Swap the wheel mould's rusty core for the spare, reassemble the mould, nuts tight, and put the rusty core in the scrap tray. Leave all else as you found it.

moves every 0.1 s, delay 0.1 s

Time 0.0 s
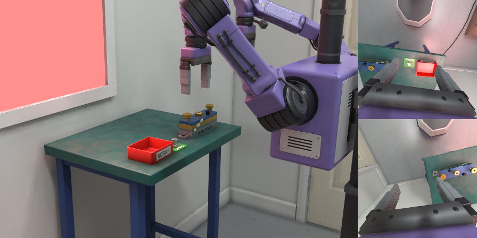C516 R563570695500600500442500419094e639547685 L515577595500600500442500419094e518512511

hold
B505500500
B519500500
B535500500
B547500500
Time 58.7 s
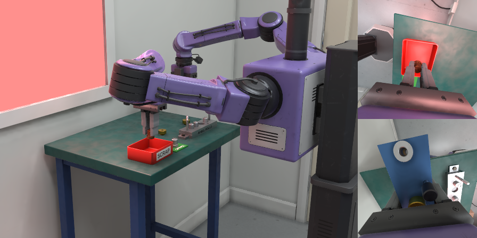C516 R506609702500600500584500445060e587536687 L480613595500600500416500555019e477552511

L501529498
L502537498e496518502
L502535497
L502526497
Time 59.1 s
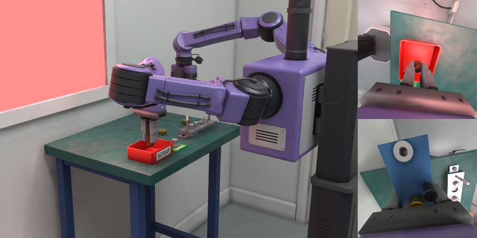C516 R506609702500600500584500445060e587536687 L480622595500600499416501555019e475557512

L501514497
L502505498
hold
hold
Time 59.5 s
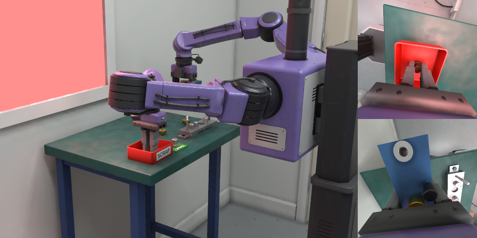C516 R506609702500600500584500445060e587536687 L480627595500600500416500555019e475559512

hold
L501498497501500501529
hold
hold
L502499498500500500500
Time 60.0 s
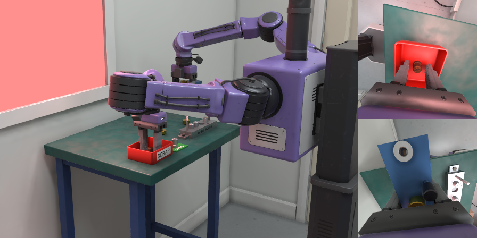C516 R506609702500600500584500445060e587536687 L480627595500600500416500555048e475559512

L502498498
L502491498
L502480498
L504463501
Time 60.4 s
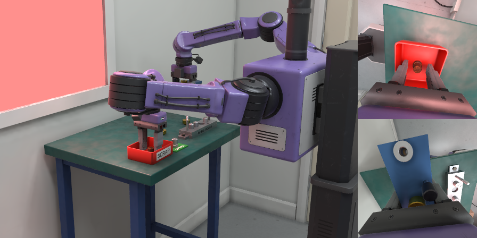C516 R506609702500600500584500445060e587536687 L480626595500600500416500555048e475558512

L510452506
L523458520e500479523
R502489498 L536473535
L546489545
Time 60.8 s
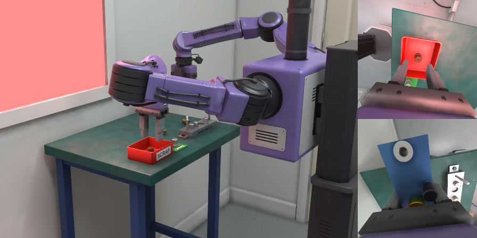C516 R506609702500600500584500445060e587536687 L482615597500600500416500555048e476552513

L548498547e501488559
L539504537
L527509524
L514508511
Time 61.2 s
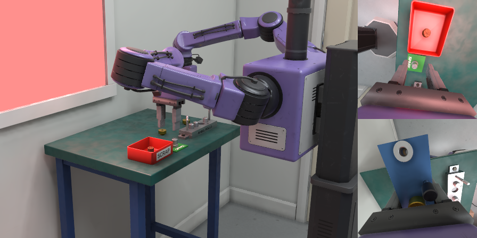C516 R506609703500600500584500445060e587536687 L497613614500600499416500555048e476548534

hold
L503501499
hold
hold
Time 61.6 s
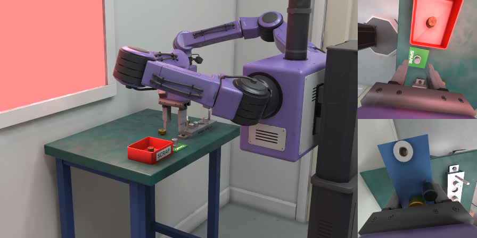C516 R506609702500600500584500445060e587536687 L499615616500600500416500555048e476548536

hold
L501504497501496500494
L502510497501493500500
L502520498500489500500
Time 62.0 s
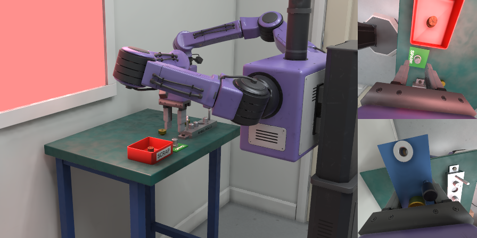C516 R506609702500600500584500445060e587536687 L499616616500600500415500552042e476549536

L502527498500488500500
L502528498500490500500e497514505
L501523498
L501514497
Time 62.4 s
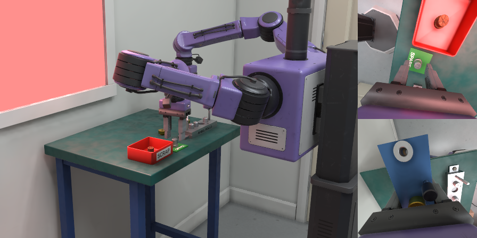C516 R506609703500600500584500445060e587536687 L499625616500600500409501542042e475552537

hold
hold
hold
L502498498
hold
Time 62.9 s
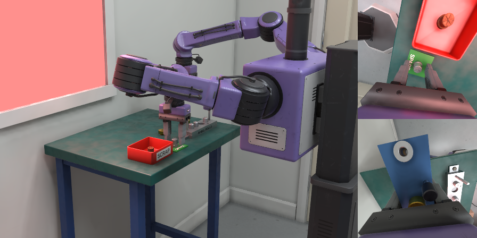C516 R506609702500600500584500445060e587536687 L499627616500600500409500542042e475553537

L502498498500500501460
L501498498500500501460
L501499498500500501460
L501499498501500500500
L501495498
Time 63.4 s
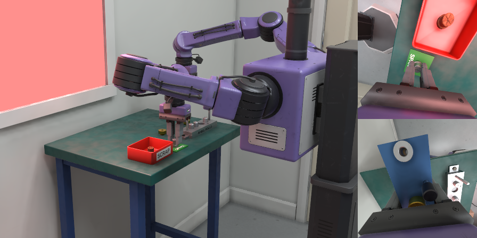C516 R506609702500600500584500445060e587536687 L499627616500600499409500542019e475553538

L501488497501501500500
L501474498500503500500
L502457497500506500500e504481494
L505444502500509500500e506477498
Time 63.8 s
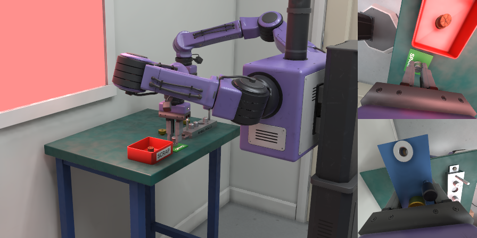C516 R506609702500600500584500445060e587536687 L499623616500600500410500543019e475550537

L508438509500511501500e509474506
L514447522500510501500
L522463538500507500500
L528480550e519489554
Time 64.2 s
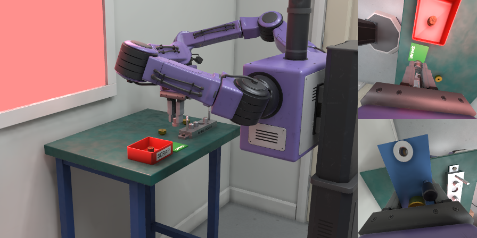C516 R506609702500600500584500445060e587536687 L501605620500600500415500553019e479542542

L532491557e523496561
L533496560e526501561
L534498560e531504561
L534499560e535507559
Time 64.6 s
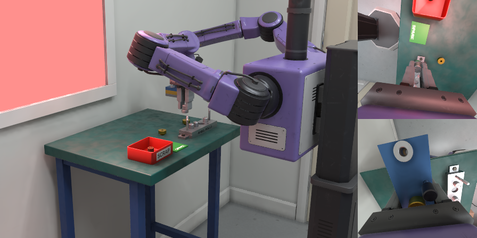C516 R506609703500600500584500445060e587536687 L509602639500600499416501554019e486541562

L534499560502500501500e540509557
L531505556e541514552
L528517549
L521531536
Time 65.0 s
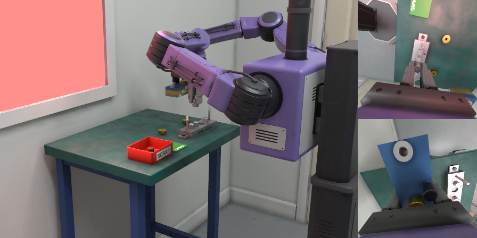C516 R506609703500600500584500445060e587536687 L519603659500600499416501555019e499545580

L513542520
L505543507
L502537500e497521504
L501525497
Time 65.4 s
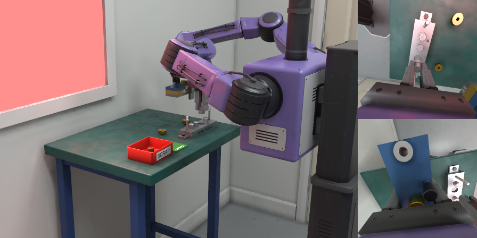C516 R506609703500600500584500445060e587536687 L523616667500600500416500555019e503552585

hold
hold
hold
hold
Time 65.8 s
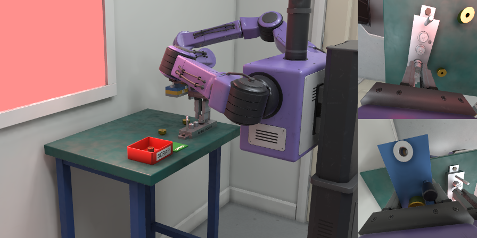C516 R506609703500600500584500445060e587536687 L523621667500600500416500554019e502554585

L501502498
L501507498
L501510498
L502510497
L502507497
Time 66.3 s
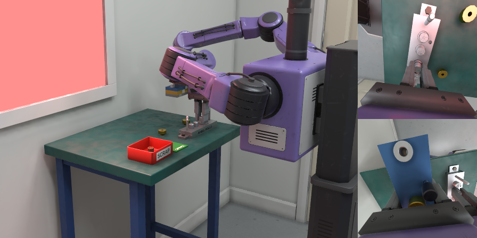C516 R506609702500600500584500445060e587536687 L523623667500600500416500554019e502556586

hold
hold
hold
hold
L501499498500500500517
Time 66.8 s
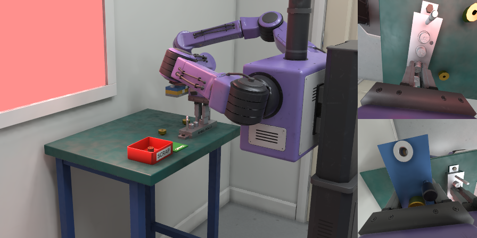C516 R506609702500600500584500445060e587536687 L523625667500600500416500554019e502556586

hold
hold
hold
L501494497
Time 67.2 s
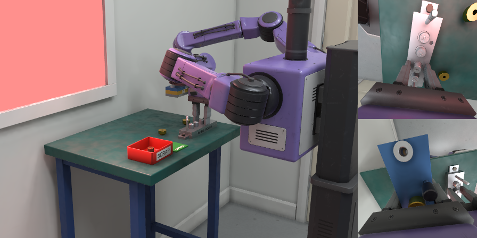C516 R506609703500600500584500445060e587536687 L523625667500600500416500554036e502556586

L501487497
L501473497
L502457498e502481496
L496449492e497477491
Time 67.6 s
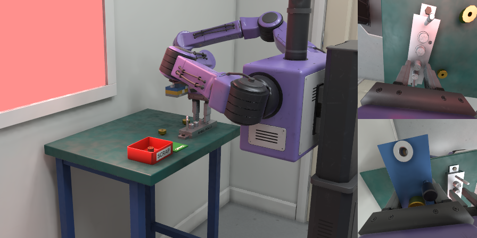C516 R506609703500600500584500445060e587536687 L523619667500600500416500554036e502553585

L485451483e487477483
L471464472e475481472
L458478463e466487463
R501489495 L451491457e462493458
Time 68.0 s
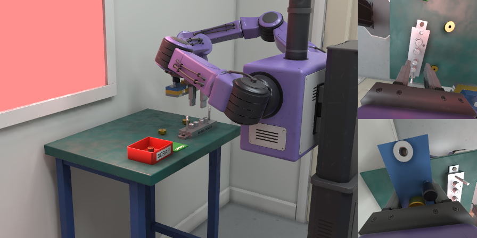C516 R506609703500600500584500445060e587536687 L515606661500600500416500554036e496546578

R503489492 L448497454e462498454
R505489485 L448500453e465500453
R509489476 L449500454e469503454
R512489465 L455500459
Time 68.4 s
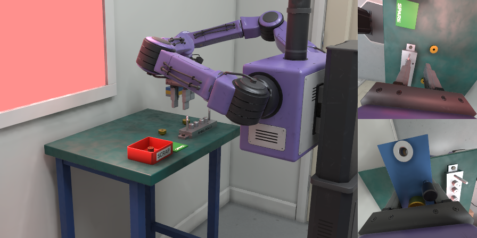C516 R507609700500600500584500445060e588535687 L499606647500600500416500554036e485546563

R515489454 L466500468
R518489447 L479500478
R520489442
R520489441
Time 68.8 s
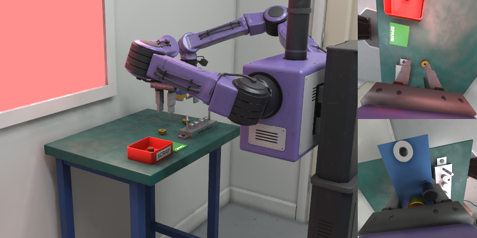C516 R512609685500600500584500445060e593529685 L489606638500600500416500554036e481547554

R520489441 L500498497
R518492444
R516495451
R513500462
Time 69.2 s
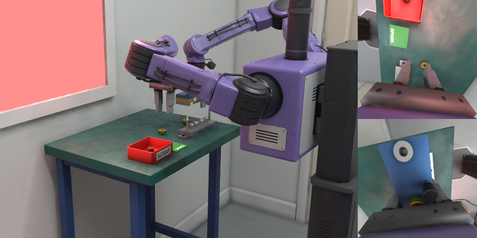C516 R518609667500600500584500445060e595523682 L489606638500600500416500554036e481547554

R508506477
R505508489
R502508497
R501504499e496507504
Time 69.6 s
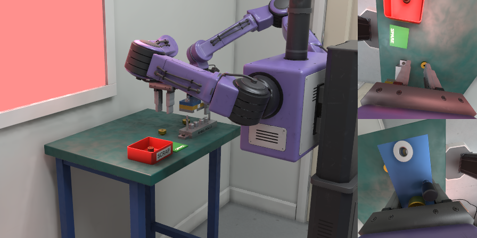C516 R520614662500600500584500445060e594523681 L489606638500600500416500554036e481547554

R501501499e497507504
R501499499e498505503
R501498500e498502500
R501497501e498502500
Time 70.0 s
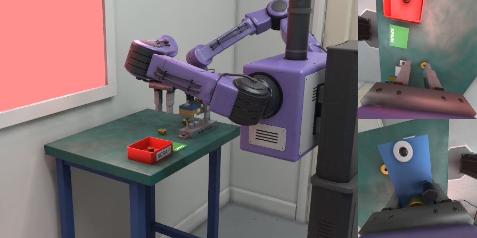C516 R520618662500600500584500445060e592526682 L489606638500600500416500554036e481546554

Re499500499
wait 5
L501499499
L501499500
hold
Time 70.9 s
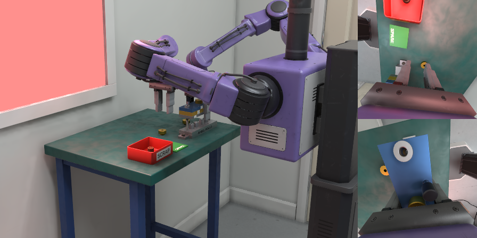C516 R520619662500600500584500445060e592526682 L489606638500600500416500554036e481547554

L502499499
hold
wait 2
R501494499
R501498499
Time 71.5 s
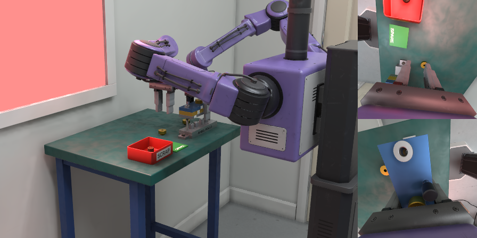C516 R520619662500600500584500445060e592526682 L489606638500600500416500554036e481547554

R501500499
R501500499
R501496497
R502494496
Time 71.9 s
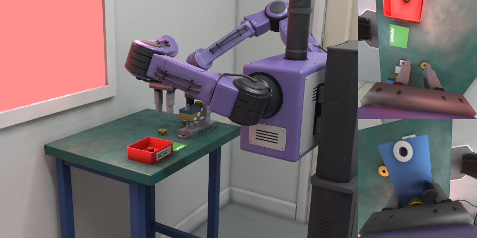C516 R520621662500600500584500445060e591527683 L489606638500600500416500554036e481547554

R502493494
R503493493
R502492494
hold
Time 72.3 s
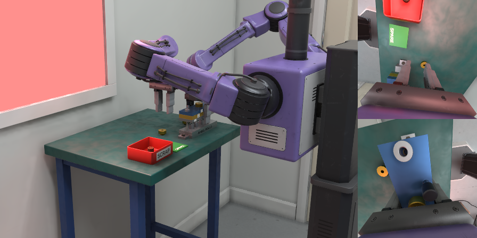C516 R520622662500600500584500445060e591527682 L489607639500600500416500554036e481547555

hold
R501493498
R501495501
R501497501
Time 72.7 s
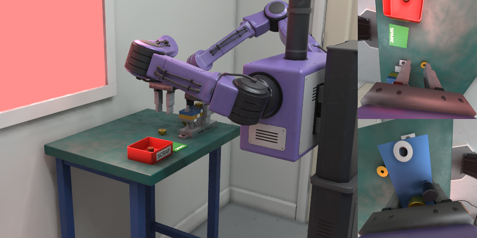C516 R520622662500600500584500445060e591527682 L489606638500600500416500554036e481547554

R501497501
R501495498
R501494496
R502493494
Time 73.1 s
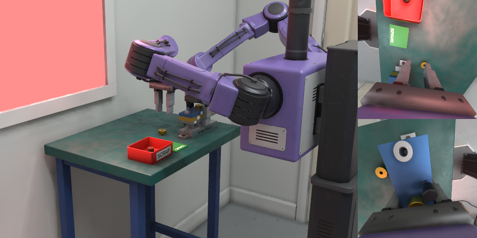C516 R520624662500600500584500445060e590528683 L489606638500600500416500554036e481547554

R502492493
hold
hold
R502491494
hold
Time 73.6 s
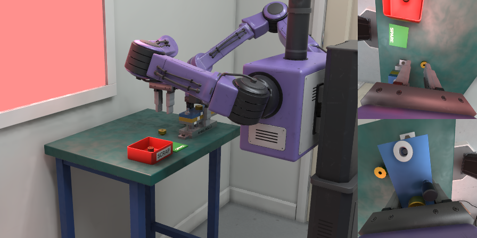C516 R520625662500600500584500445060e590527682 L489607639500600500416500554036e481547555

hold
R501495498
R501499501
R501501501
R501499501
R501495498
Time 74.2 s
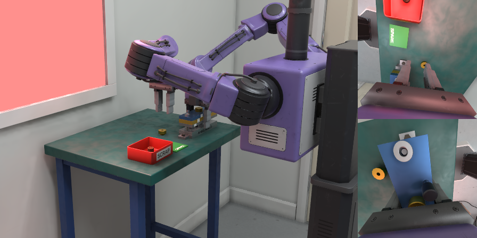C516 R520627662500600500584500445060e589529683 L489606638500600500416500554036e481547554

R501493496
R502493494
R502492493
hold
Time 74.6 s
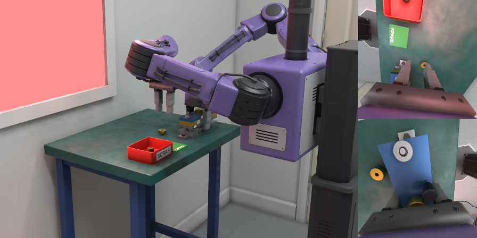C516 R520628662500600500584500445060e589529683 L489606639500600500416500554036e481547554

hold
hold
R502495496
R501498498
R501501499
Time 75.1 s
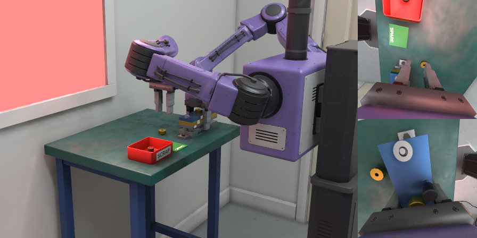C516 R520628662500600500584500445060e588529683 L489607639500600500416500554036e481547555

R501500499
R501497499
hold
hold
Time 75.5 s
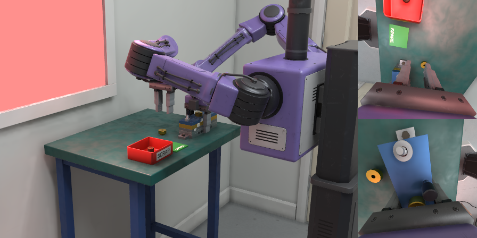C516 R520631662500600500584500445060e587530683 L489606638500600500416500554036e481547554

hold
R501500498500500500513
hold
hold
R502503500
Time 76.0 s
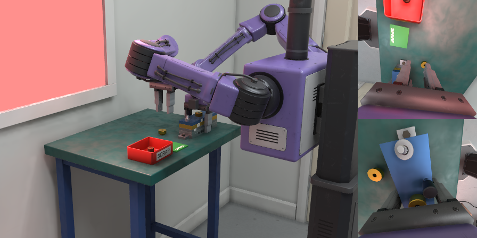C516 R520630662499600500584500445073e587530683 L490606638500600500416500554036e481546554

R501498501 L500501501
R501490500 L503500501
R501475499 L509500501
R501459499e516485496 L516500501
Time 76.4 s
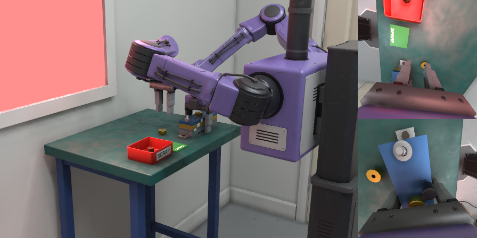C516 R520629662500600500584500445073e588529682 L490606638500600500416500554036e481546555

R501448499e520482495 L520501501
R501445500e521482494 L523501502
R501453499e516485494 L521501502
R500466499e511489495 L517501502
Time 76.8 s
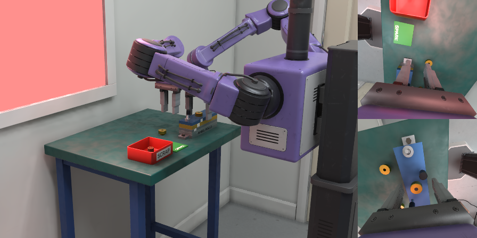C516 R520614662500600500584500445073e595523681 L496607639500600500416500554036e482546556

R500480499 L510500501
R499490500
L502500500
hold
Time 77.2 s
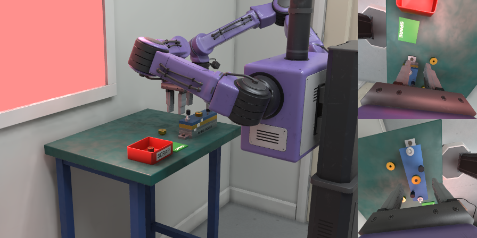C516 R520607661500600500584500445073e596521680 L499607639500600500416500554036e482545557

hold
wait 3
R500501501 L499500500
R499502502 L499500501
R499503502
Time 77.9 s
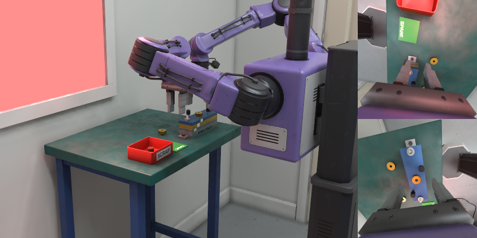C516 R520607662500600500584500445073e596522680 L499607639500600500416500554036e482545557

hold
R500501501
L500500500
hold
hold
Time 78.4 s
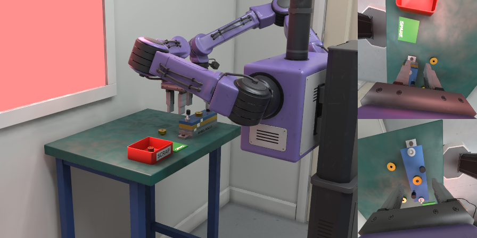C516 R520607662500600500584500445073e596522680 L499607639500600500416500554036e483545557

R505499503500500500460 L504500506500500500464
R512499506500500500460 L509500514
R522500511500500500460 L518500528e515504529
R530500515500500500462 L525500539e522506539
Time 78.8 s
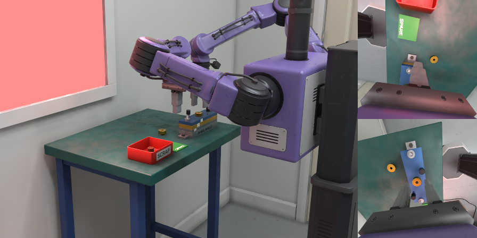C516 R522607664500600500584500445028e599522681 L501607643500600500416500554000e484545561

R527503514 L526501541
R520506510 L522503535
R510509505 L514507521
R503511502 L506511510
